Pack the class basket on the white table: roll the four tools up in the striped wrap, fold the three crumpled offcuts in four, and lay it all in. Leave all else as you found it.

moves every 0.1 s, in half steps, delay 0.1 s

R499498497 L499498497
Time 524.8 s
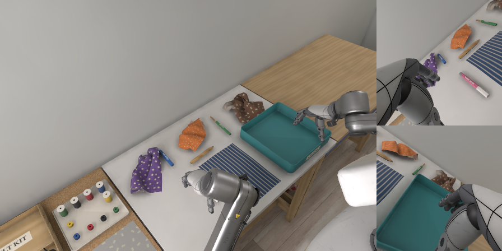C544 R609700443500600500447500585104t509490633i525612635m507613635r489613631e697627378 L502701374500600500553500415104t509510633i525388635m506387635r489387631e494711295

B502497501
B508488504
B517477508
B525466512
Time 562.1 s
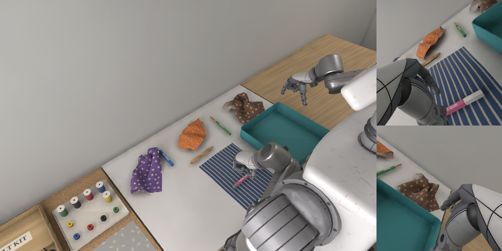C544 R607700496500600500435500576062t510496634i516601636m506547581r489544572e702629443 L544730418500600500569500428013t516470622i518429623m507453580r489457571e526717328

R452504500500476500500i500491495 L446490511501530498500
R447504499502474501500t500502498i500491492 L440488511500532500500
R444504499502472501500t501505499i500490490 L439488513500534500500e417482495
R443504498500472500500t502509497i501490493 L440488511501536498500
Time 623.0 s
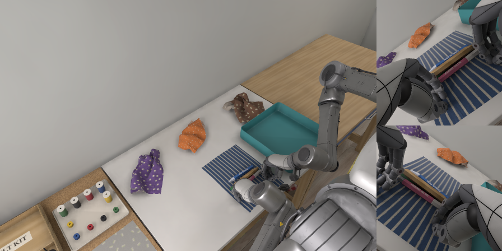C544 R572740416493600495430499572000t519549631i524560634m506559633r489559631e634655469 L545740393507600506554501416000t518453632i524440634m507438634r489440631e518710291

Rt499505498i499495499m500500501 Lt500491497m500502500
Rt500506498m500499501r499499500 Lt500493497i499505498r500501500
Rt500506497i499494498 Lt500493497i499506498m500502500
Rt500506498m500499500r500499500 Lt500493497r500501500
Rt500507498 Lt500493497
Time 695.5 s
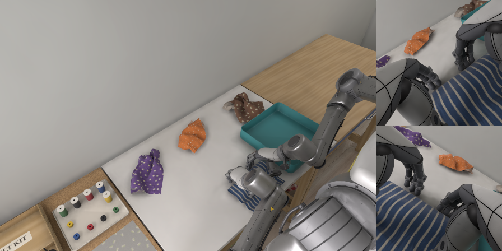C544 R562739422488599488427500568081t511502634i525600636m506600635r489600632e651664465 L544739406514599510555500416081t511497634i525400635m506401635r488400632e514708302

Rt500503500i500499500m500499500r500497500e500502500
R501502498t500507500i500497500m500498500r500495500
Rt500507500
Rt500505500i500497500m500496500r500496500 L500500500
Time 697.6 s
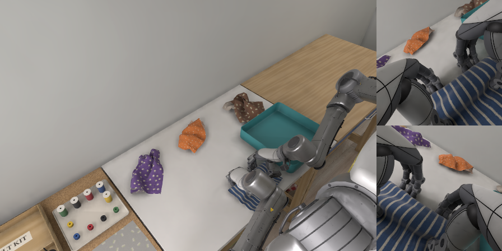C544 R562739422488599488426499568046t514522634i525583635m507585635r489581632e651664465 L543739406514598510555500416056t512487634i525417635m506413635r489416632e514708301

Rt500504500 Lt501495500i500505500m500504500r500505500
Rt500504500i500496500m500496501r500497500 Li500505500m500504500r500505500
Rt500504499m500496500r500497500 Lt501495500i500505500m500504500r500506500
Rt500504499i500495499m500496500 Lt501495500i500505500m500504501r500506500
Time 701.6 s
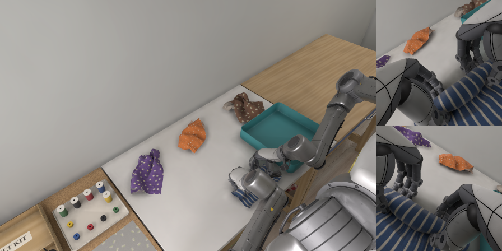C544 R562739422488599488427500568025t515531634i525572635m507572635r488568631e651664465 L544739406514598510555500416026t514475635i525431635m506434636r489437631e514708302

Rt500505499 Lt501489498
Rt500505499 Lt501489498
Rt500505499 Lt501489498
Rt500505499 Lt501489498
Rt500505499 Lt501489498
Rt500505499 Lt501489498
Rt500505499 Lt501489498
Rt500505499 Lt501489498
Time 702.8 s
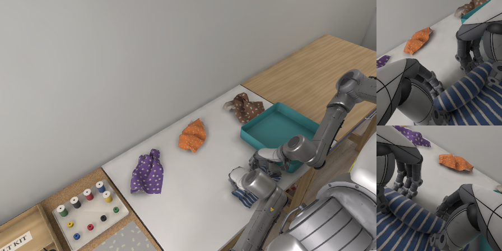C544 R562739422488599488427500568025t515531634i525572635m507572635r488568631e651664465 L544739406514598510555500416026t514475635i525431635m506434636r489437631e514708302

Rt500505499 Lt501489498
Rt500506499 Lt501488498
R501500498t500506499 Lt501488498
R501498498t500506499i499496500m500497500r500499500 L500498497
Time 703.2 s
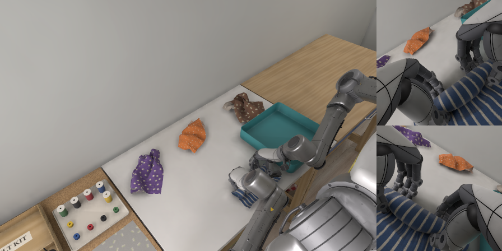C544 R562739422488599488427500568025t515531634i525572635m507572635r488568631e651664465 L544739406514598510555500416026t514474635i525431635m506434636r489437631e514708302

R500492497t500507499 L500494497t501488498
R500488497t500507498i499495499 L500490497t501489498
R501486498t500507498i500495499m500497499r500498500 L501488498t501490498m500507498
R502484497t500503499i500497499 L500486500t501491498i500502499r500501500
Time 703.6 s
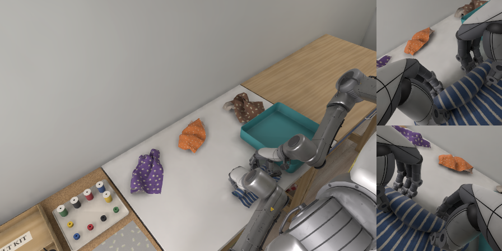C544 R562737422488599488427500568019t516535633i524569635m507570635r488567631e651663466 L544737406514598510555500416021t515470634i525431635m506435636r489438631e513708302

R502482497t499499501i500499500m500499500 L501482498t500492498
R502482497 L501482498t500494499m500504499
R501480498e497484508 L501480498t500498499
R501478496t500501500i500499500m500499500r500499500e495486506 L501478496t499501501i500499501
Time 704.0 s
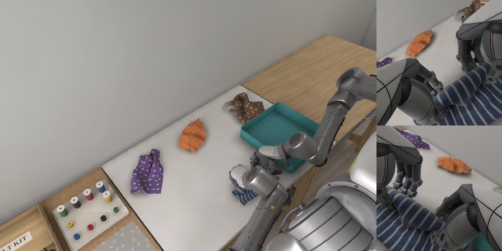C544 R562734422488599487427500568018t516534634i524569635m507569635r489565631e651661467 L544734406514598510555500416011t516463633i525433634m507439635r489439631e513708303

R501476496e498486506 L501474496
R502474497i500498500e499486507 L502474497
R504472495t500502500m500499500r500499500e499486507 L504472495t500499500i500501500m500502500
R504472495e499484507 L504472495t500498500i500502500
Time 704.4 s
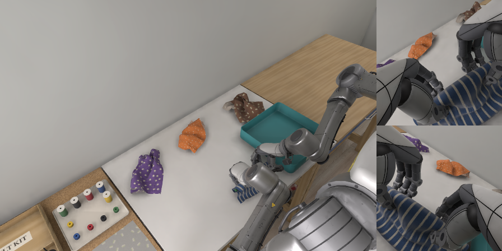C544 R563728421488599488427500568017t516535634i525568635m507568635r489564631e651659468 L544728406515598510555500416013t516465634i525432635m507441635r489439631e513707305

R502470494m500499500r500499500e498482509 L504472495m500502500
R502470494t500502499i500497499m500499500r500498500e497484508 L504472495t500498500m500502500
R502474494m500499500e498488506 L504474495t500497499i500502500m500503499
R502478497m500499500e499488504 L502476497t500497499
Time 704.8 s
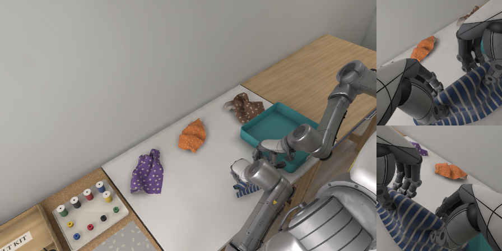C544 R563723420488599487427500568015t516536634i525568635m507567635r489563631e651656469 L544723405514598510555500416011t516464634i525433635m507441636r489439631e512707307

R501484498e499490504 L502484497t500497499m500503499
R500490497t500501500e498494503 L501492498
Re499498502 L501496498
hold
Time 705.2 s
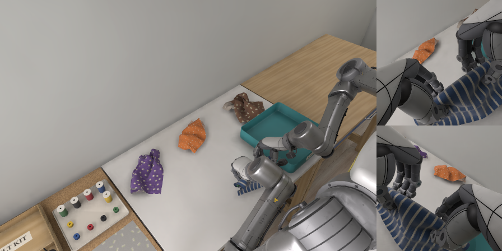C544 R563720420488599488427500568014t516537633i525567635m507566635r489562631e650654470 L545720405514598510555500416009t516464634i525435635m507442636r489439631e512707308

hold
hold
R501498498
hold
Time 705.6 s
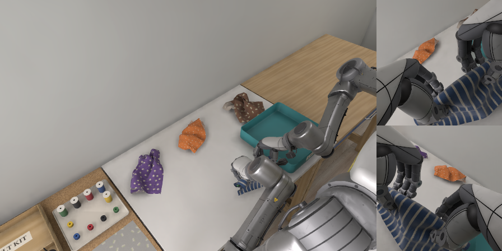C544 R563720420488599488427500568013t516537633i525567635m507566635r489562631e650655470 L545720405514598510555500416009t516464634i525435635m507442636r489439631e512707308

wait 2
R501496498 L500496500
R502492501502500501500 L500492503
R501484508 L501482508502500501500
R502476514502500504500 L500474513503500502500
R502470517502502504500 L501470518503500502500
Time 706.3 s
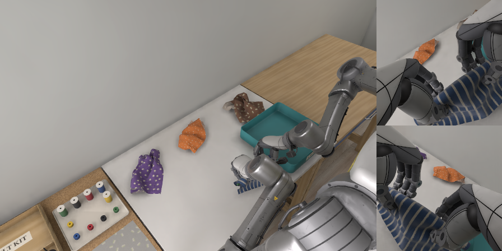C544 R563718422488599488427499568013t516537633i525567635m507566635r489562631e652652470 L545718406514598510555501416009t516464634i525435635m507442636r489439631e512707311

R502466520503502502500e508470509 L501468521503502502500
R503466522503502502500e508466509 L503468522505502504500
R504468524505502504500e514468508 L503468525
R512476527 L510476529503502502500e498492544
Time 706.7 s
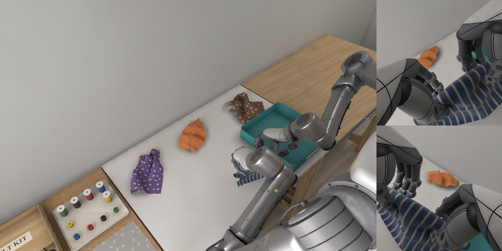C544 R563712427485598490428496569014t516537633i525567635m507566635r489562631e655646472 L545712411512598513554504416009t516463634i525435635m507442636r489439631e512706319

R517484534503500502500 L518484535503502502500e502492545
R525490540503500502500 L525490540503500502500e512494546
R528494542 L526494544503500502500e517496546
R529496544503502502500 L528496545503500502500e518496545
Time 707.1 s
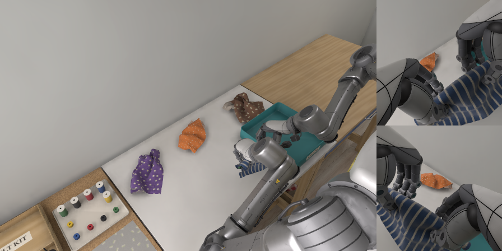C544 R567709435483598493428493569014t516537633i525567635m507566635r489562631e664640472 L549709420511598514553507416009t516463634i525435635m507442636r489439631e514704329

R528498545 L528496545504502501500e518496545
R528498545503500502500 L529496544504502501500e519494543
R528496542503500502500 L528496542503500502500e519494543
R528496542 L528496542503500502500
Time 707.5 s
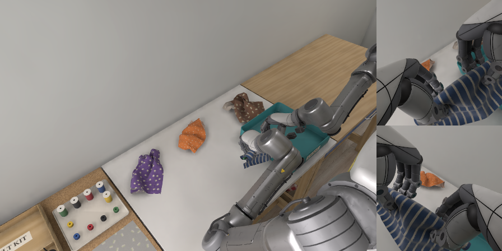C544 R573709445482598495429490569014t516537633i525567635m507566635r489562631e676634471 L555709430509598516552509415009t516463634i525435635m507442635r489439631e518703338

R529496544503502502500 L528496542504500501500
R529496544 L528496542504502501500
R530496542503500502500 L528496542503502502500
R532498540503500502500 L532498540503500502500
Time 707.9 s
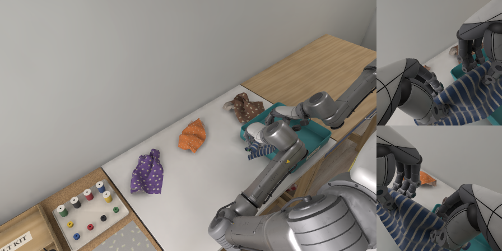C544 R579708455480598496429488570014t516537633i525567635m507566635r489562631e686629468 L561708440508598518552511415009t516463634i525435635m507443635r489439631e523702347

R534500537503500502500 L536500539504500501500e523488539
R537500537503502502500 L537500537504500501500e523486536
R538500535 L535500536503500502500e525488536
R538502535504500501500 L538500535503500502500e530488534
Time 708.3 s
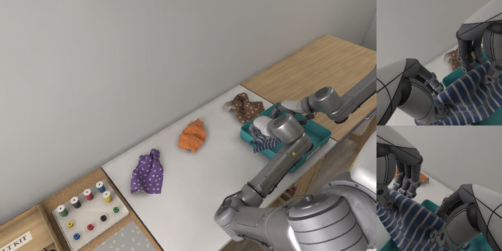C544 R588708465478598499430485570014t516537633i525567635m507566635r489562631e694625464 L569709450506598520552514415009t516463634i525435635m507443635r489439631e529699355

R538502535 L538502535506500502500e527486534
R538502535503500502500 L538502535e516478538
R538502535503500502500 L537500534503500502500e505470545
R538502535503500502500 L537502534503500502500t500497499e501464547
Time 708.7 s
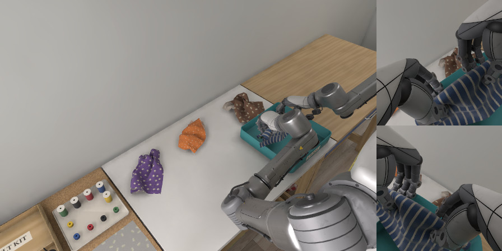C544 R595709472477597501430483569014t516537633i525567635m507566635r489562631e702621460 L576709457505597522551516416009t516463634i525435635m507443635r489439631e533695363

R535504533503500502500 L536504531504500501500e500462546
R527508524 L527508524i500501499e496464538
R519516515502500501500 L518516516t500496499i500502499m500503499e492470529
R509522507 L509522507t500495499e485474522
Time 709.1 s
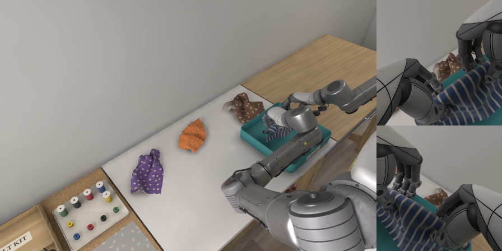C544 R602712479476597502430481569014t516537633i525567635m507566635r489562631e705621457 L583712464503597524551519416008t516463633i525435634m507443635r489439631e532688371

R503528502 L504528501t500496499e482478516
R501532498 L500530497i499501500e480478512
R500532497 L498532496t500498499i499500500m499502499e483480512
R500528497 L500528497t500497499i500501500e492490507
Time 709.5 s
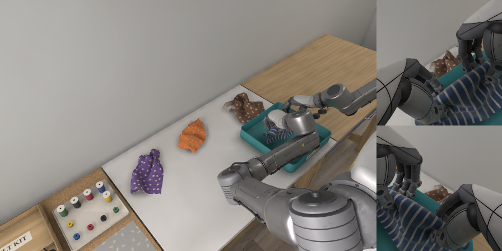C544 R603718480476597503430481569014t516537633i525567635m507566635r489562631e705626457 L584718465503597524551519416008t516463633i525435635m507443636r489439631e528683373

R500524497 L500524497500500500500t500498500
R501516496 L500514497
R500506497 L500508497
R500500497 Lt500497499
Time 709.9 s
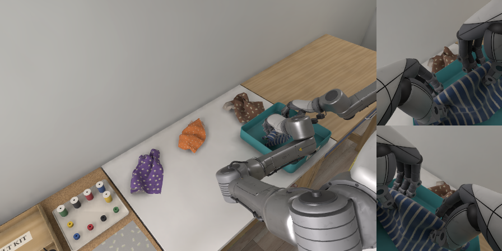C544 R603723480476597503430481569014t516537633i525567635m507566635r489562631e704629458 L584723465503597524551519416008t516463634i525436635m506443635r489439631e528684373

Lt500497499
hold
hold
hold
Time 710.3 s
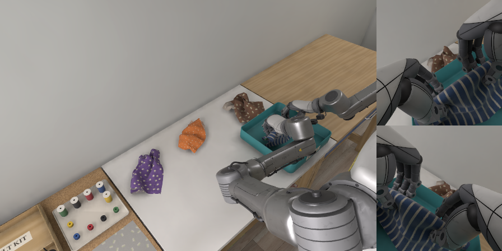C544 R603723480476597503430481569014t516537633i525567635m507566635r489562631e704629458 L584723465503597524551519416008t516463634i525436635m506443635r489439631e528684373

hold
R498496496 L498496496
hold
R498498496 L498498496
hold
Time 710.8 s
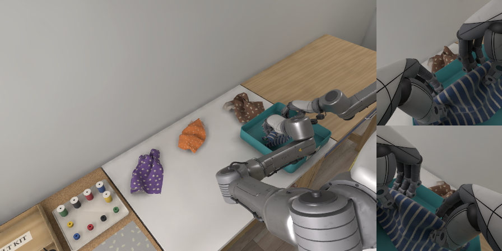C544 R602723479476597503430481569014t516537633i525567635m507566635r489562631e704629458 L584723465503597524551519416008t516463634i525436635m506443635r489439631e528684373

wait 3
L501498496
R501500496502500501500 L501500496502500501500
R502504494 L502504494503500502500
R505506491503500502500 L505506491503500502500
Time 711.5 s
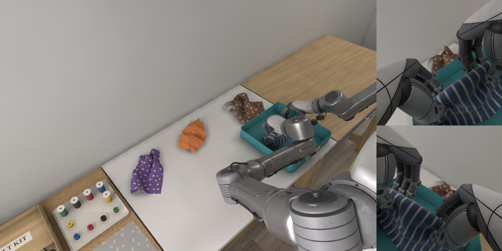C544 R603724479475597503430480569014t516537633i525567635m507566635r489562631e704630457 L584723464503597525551520416008t516463634i525436635m506443635r489439631e528684372

R507508488505500504500 L507508488503500502500
R510508485 L510508485503500502500
R510504485503500502500e504508495 L511506483503500502500
R512504482503500502500e507502495 L512504482503500502500
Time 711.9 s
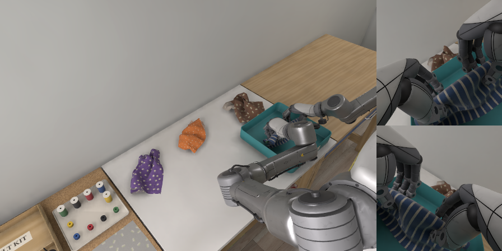C544 R604725477473596506431477568014t516537633i525567635m507566635r489562631e706632456 L586725462501596527551523417008t516463634i525436635m506443635r489439631e529686371

R513502480503500502500 L512504482503500502500
R513502480 L513502480e504502501
R513502480 L515502481e502498504
R512504482 L514502483e499492507
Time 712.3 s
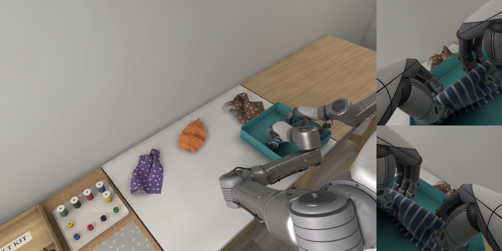C544 R608727473472596507431475568014t516537633i525567635m507566635r489562631e708632454 L589727458500596528550525417007t516463634i525436635m506443635r489439631e530687370

R512506482498500499500 L512504482498500499500e498490509
R511506483497500498500 L511506480497500498500e497492508
R511506483495500496500 L511508483495500496500e500498503
R512506482494498495500 L511508483494502495500e503502500
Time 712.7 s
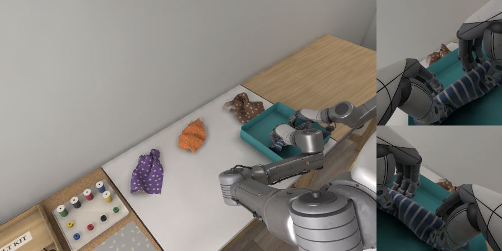C544 R610728470473596505431477569014t516537633i525567635m507566635r489562631e709632453 L591728455501596527551522417007t516463634i525436635m506443635r489439631e529686371

R511508483494498495500 L511508483494500495500e502498501
R510508485494500495500 L511506483494500495500e499492507
R510508487493500492500 L511508486491500493500e498490509
R510508487490500490500 L508508486489500491500e497490508
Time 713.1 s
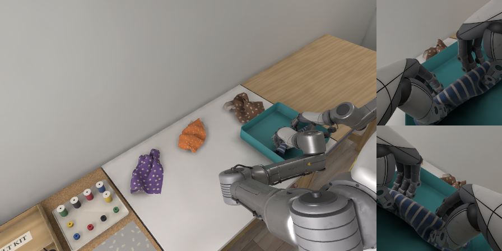C544 R613731467479598499429485569014t516537633i525567635m507566635r489562631e709631454 L594731452506598520552514416007t516463634i525436635m506444635r489439631e529685372

R507508488489500491500 L507508488489500491500e498496503
R508508486489500491500 L507510488489500491500e500502500
R508508486491500493500 L507508488489500491500
R506506489492500494500 L506506489492500494500
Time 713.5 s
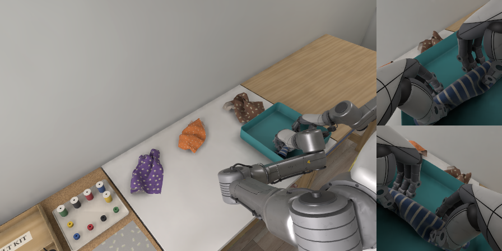C544 R615733464484598492429495570014t516537633i525567635m507566635r489562631e708630455 L596733449512598513552504415007t516463634i525436635m506444635r489439631e528685372

R503504492494500495500 L503504492495500496500
R501502496 L502502494497500498500
R501500496500500497500
hold
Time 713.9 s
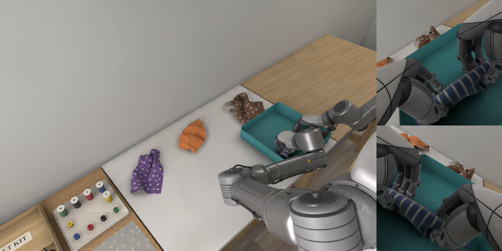C544 R615734464486598489429498570014t516537633i525567635m507566635r489562631e707629455 L596734449514598511552502415007t516463634i525436635m506444635r489439631e529686372

R500496497
hold
hold
R498498499498500499500 L498498499498500499500
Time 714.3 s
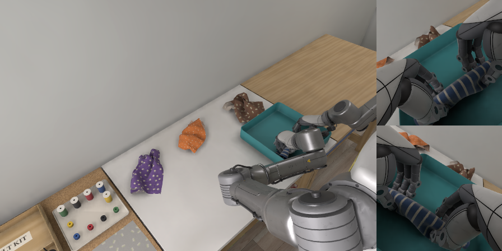C544 R615734464487599489429498570014t516537633i525567635m507566635r489562631e707629456 L596734449514598511552502415007t516463634i525436635m506444635r489439631e529686372

R498498499495500496500 L498498499495500496500
R497500500491500493500 L497500500491500493500
R496500502486500489500 L496502502486500489500
R495502503483500486500 L495500503484500485500
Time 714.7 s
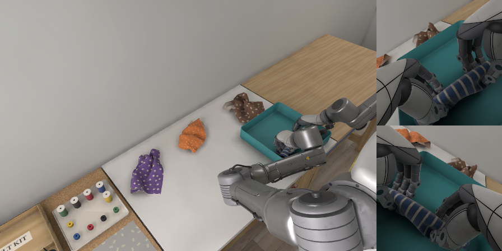C544 R615734464491598483429506570013t516536633i525567635m507565634r489562631e704627458 L596734449519598504552494415007t516463634i525436635m506444635r489439631e528686372

R493502505480500484500 L493500505481500482500m500502500
R495504503478500483500 L493502505478500483500e495488509
R495506503478500483500t500502500 L493502505480500484500
R495508503479500481500t500503500i500498500 L493502505480500484500
